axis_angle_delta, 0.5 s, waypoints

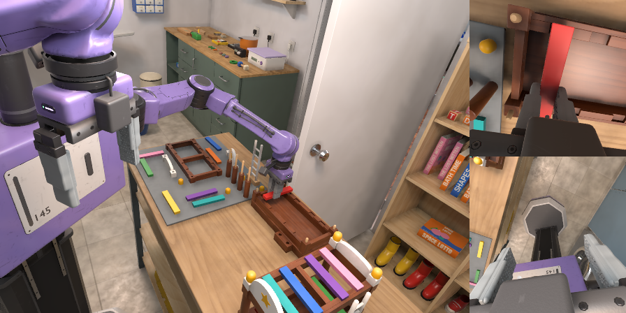R 349 -89 544, 0 0 -100, 0 -100 0, 94. L 437 566 88, 0 0 -100, 84 -54 0, 21. Base. Camera 624 -317 793, -32 78 -54, 90 43 10

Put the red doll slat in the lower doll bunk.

right position: -0.2 -0.1 0.0
left position: -0.1 0.1 -0.8; rotation: 0.57 -0.81 0.14 0.3; gripper: 1.2
base: 0.0 0.0 0.0
